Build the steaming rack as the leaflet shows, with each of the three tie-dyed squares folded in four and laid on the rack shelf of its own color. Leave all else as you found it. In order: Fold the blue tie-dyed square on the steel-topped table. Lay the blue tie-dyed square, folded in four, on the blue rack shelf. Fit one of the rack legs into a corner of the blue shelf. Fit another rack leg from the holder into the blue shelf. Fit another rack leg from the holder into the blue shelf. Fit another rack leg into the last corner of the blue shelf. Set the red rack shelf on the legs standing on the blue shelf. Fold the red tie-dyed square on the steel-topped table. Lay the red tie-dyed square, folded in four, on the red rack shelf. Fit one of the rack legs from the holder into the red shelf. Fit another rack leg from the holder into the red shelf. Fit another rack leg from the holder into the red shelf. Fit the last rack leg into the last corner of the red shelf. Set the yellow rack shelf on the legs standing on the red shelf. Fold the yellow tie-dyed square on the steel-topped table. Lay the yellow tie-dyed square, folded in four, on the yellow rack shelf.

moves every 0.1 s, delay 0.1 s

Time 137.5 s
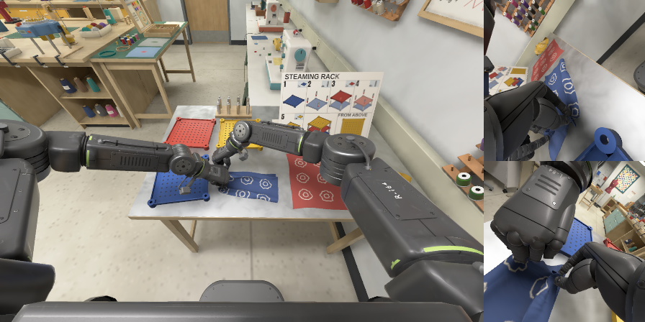C550 R481634351503599487400504506000t514530604i515542605m505538553r491536547l482535543e556570310 L481634332500599514400500495000t505465604i514458605m505462553r492464547l482465543e402552298 E500550

hold
hold
L501500498
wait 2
Rt500509497i501491496m500500501
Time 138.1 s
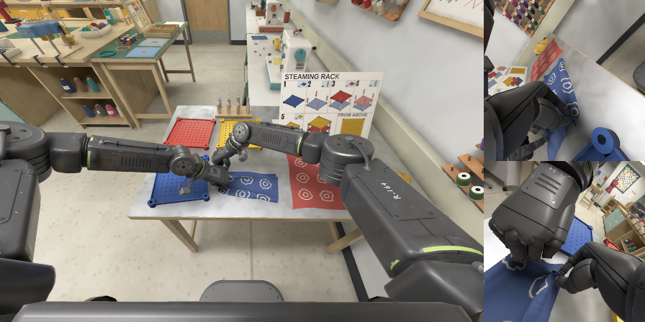C550 R481635351503599488400504506000t514530604i515542605m505538553r491536547l482535543e556570310 L481634332500599514400500495000t505465604i514458605m505462553r492464547l482465543e402552298 E500550

Rt499500499i499502500m500499504r500500502l500500501
Rt499491500i498514500m500499507r500499503l500499503
Rt499487500i498518500m500501506r500498507l501498504
Rt499488501i498517500m500500505l500499503
Ri499509500m500499503
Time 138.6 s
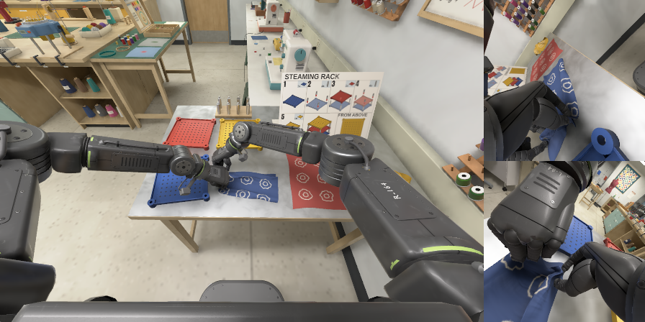C550 R481635351503599488400504506009t513524604i514552605m505537559r491535551l482534546e556570310 L481634332500599514400500495000t505465604i515458605m505462553r492464547l482465543e402552298 E500550

Rt500498500m500499503l500500501
Rr500500501l500500501
Rl501500501
Rl500500501
hold
Rl500500501
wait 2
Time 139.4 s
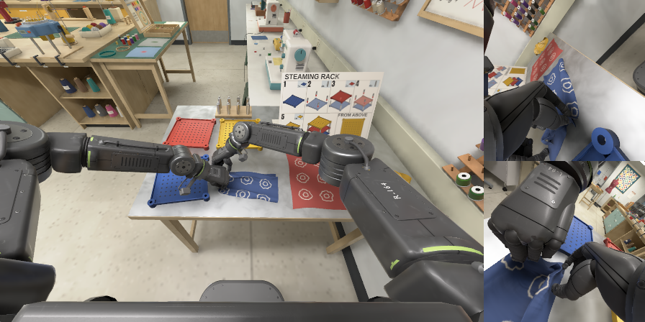C550 R481635351503599488400504506019t513518604i513561605m505536563r491534555l481534549e556570310 L481634332500599514400500495000t505465604i515458605m505462553r492464547l482465543e402552298 E500550

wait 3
R501500499
R501501498
R501502498
R501503498
R501503498
R501503498
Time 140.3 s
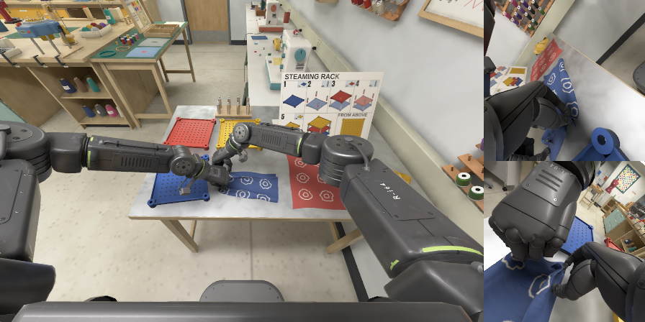C550 R481636351503599488400504506019t513518604i513561605m505536563r491534555l481534549e556571310 L481634332500599514400500495000t505465604i515458605m505462553r492464547l482465543e402552298 E500550

R501502498
R501501498499500499500
hold
R500499499500500500500
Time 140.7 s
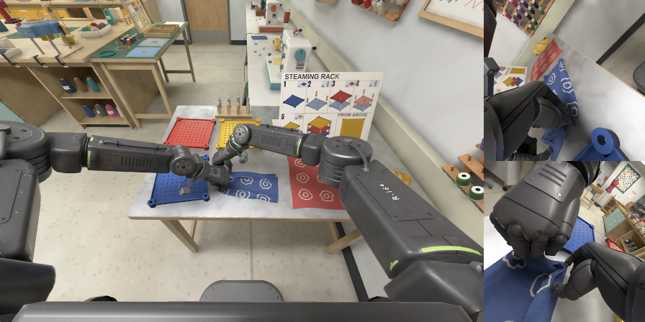C550 R481637351504599488400504506019t513518604i513561605m505536563r491534555l481534549e556571310 L481634332500599514400500495000t505465604i515458605m505462553r492464547l482465543e402552298 E500550

hold
R501499499
hold
hold
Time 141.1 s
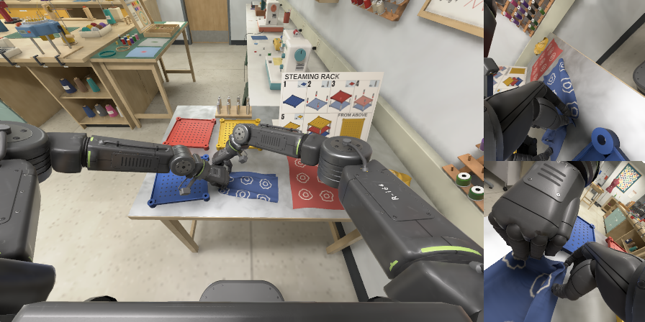C550 R481637351504599488400504506019t513518604i513561605m505536563r491534555l481534549e555571310 L481634332500599514400500495000t505465604i515458605m505462553r492464547l482465543e402552298 E500550

R501500498
R501501498
R501503498
R501503498
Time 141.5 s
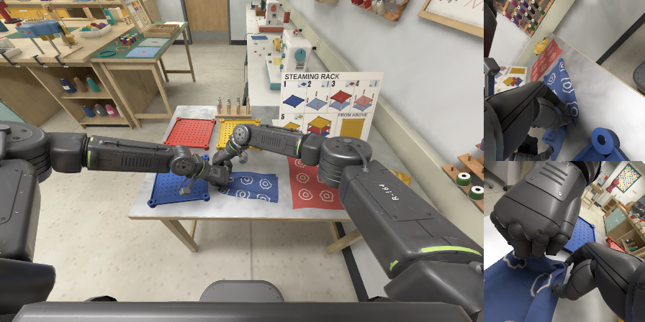C550 R481637350504599488400504506019t513518604i513561605m505536563r491534555l481534549e556571309 L481634332500599514400500495000t505465604i515458605m505462553r492464547l482465543e402552298 E500550

R500503498
R501503498
hold
R501502499
Ri500500501
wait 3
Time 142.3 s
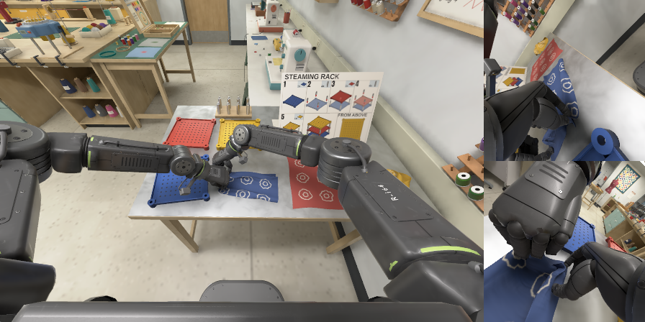C550 R481637351503599488400504506018t513518604i513560606m505536563r491534555l481534549e555572310 L481634332500599514400500495000t505465604i515458605m505462553r492464547l482465543e402552298 E500550

hold
Rt500504500i500494500l501499501
hold
Rt500504500
Rt500504500i501493499
hold
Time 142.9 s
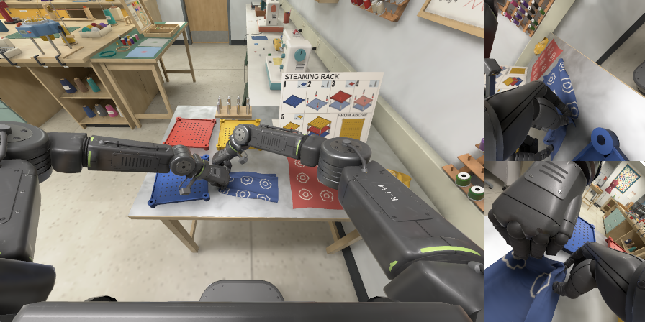C550 R481637351503599488400504506012t513522604i513556606m505536563r491534555l482533550e556572310 L481634332500599514400500495000t505465604i515458605m505462553r492464547l482465543e402552298 E500550

Rt499503500i500495500
Rt500503500i500497500
Rt500504500i500497500
Rt500504500i500495500
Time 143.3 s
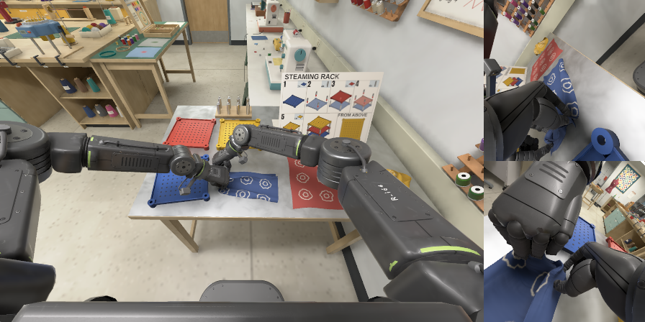C550 R481637351503599488400504506006t513525604i513551605m505537563r491534555l482533550e555572310 L481634332500599514400500495000t505465604i515458605m505462553r492464547l482465543e402552298 E500550

Rt500504500
Rt500505500i501495500
Rt500505500i501494500
Rt500505500
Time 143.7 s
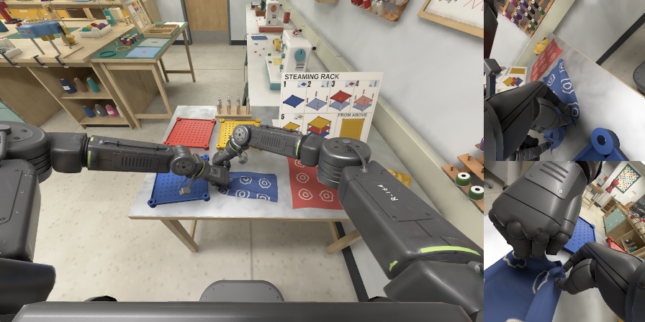C550 R481637351503599488400504506000t513529605i514547606m505537563r491534555l482533550e555572310 L481634332500599514400500495000t505465604i515458605m505462553r492464547l482465543e402552298 E500550

Rt499505500i500494499
Rt499506499i501493498
Rt499505498i501494498
Rt500510497i502491497m500500498r500500499l500500499
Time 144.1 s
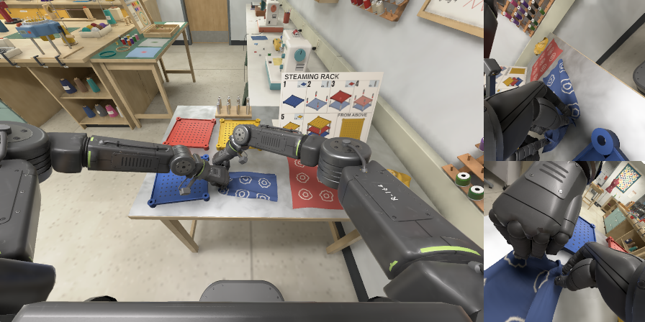C550 R481637351504599488400504506000t513531605i514543605m505537563r491534555l482533550e555572310 L481634332500599514400500495000t505465604i515458605m505462553r492464547l482465543e402552298 E500550

Rt500514495i502488495m500500497r500500497l500500498
Rl501500498
R501501498m500500497l501500498
Rm500500497r500500498l501501498
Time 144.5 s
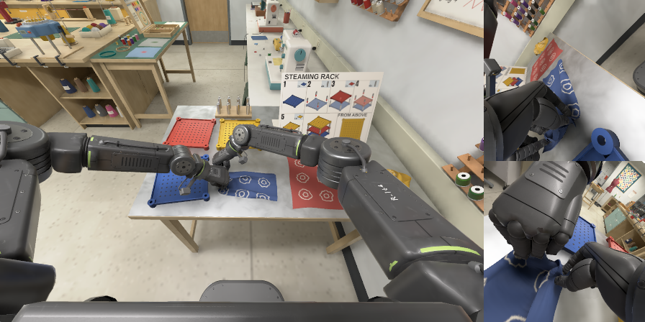C550 R481637351504599488400505506000t513531605i514543605m505537560r491534553l482533548e555572310 L481634332500599514400500495000t505465604i515458605m505462553r492464547l482465543e402552298 E500550

R501502499r500500498
Rm500500497r500500498l500500498
Rr500500498l500500498
Rm500500497r500500498
Rr500501498l500500498
Rm500500498r500501498l500501498
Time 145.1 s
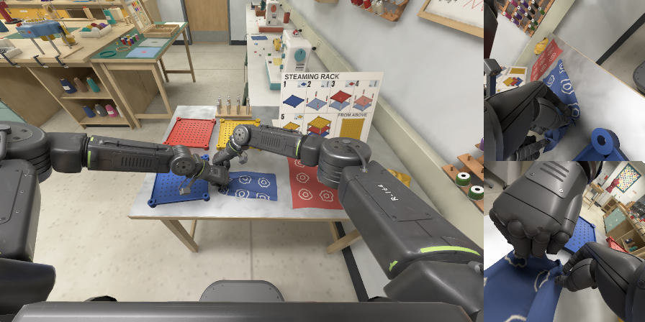C550 R481637351504599488400504506000t513531605i514543605m505537555r492533550l482534545e555572310 L481634332500599514400500495000t505465604i515458605m505462553r492464547l482465543e402552298 E500550

Rm500501498
Rr500501499
Rr500501499l500501499
hold
Rr500501499
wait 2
R501501498 L501498499
R501499498 L501497499
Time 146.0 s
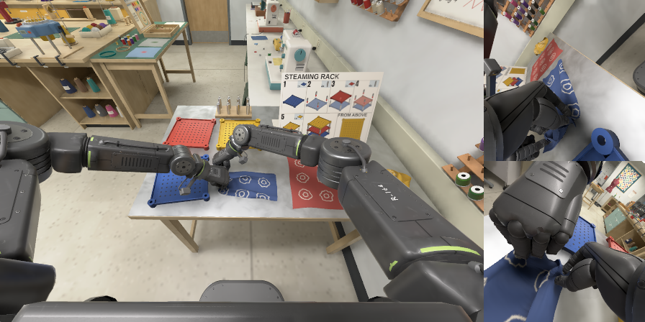C550 R481637351504599488400504506000t513531605i514543605m505538553r492536547l482535542e555572310 L481634332500599514400500495000t505465604i515458605m505462553r492464547l482465543e402552298 E500550

R502496498 L501495499
R502493499 L502494499
R502490499500500501500 L502492499
R503488498 L503491499
